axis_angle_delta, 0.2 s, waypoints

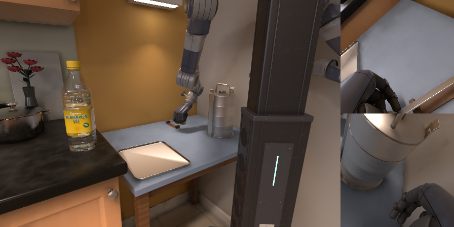R 258 -105 171, -16 -5 -99, 95 26 -17, 25, tips 15 26 124, 23 67 125, 6 67 125, -10 40 66, -21 39 59. L 437 277 34, 0 0 -100, 58 -81 0, 0, tips 18 -34 107, 19 -54 108, 6 -41 68, -10 -40 72, -22 -39 57. Base. Camera -692 288 403, 96 4 -26, 4 -100 0

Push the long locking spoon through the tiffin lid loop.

right position: 0.0 0.0 0.0; gripper: 2.5; thumb: 0.0 0.0 0.0; index: 0.0 0.1 0.1; middle: 0.0 0.0 0.0; ring: 0.0 0.0 -0.1; little: 0.0 0.0 0.0
left position: 0.0 0.0 0.2; thumb: -0.1 -0.1 -0.2; index: 0.0 0.3 -0.2; middle: 0.0 0.0 0.0; ring: 0.0 0.0 0.0; little: 0.0 0.0 0.0
base: 0.0 0.0 0.0
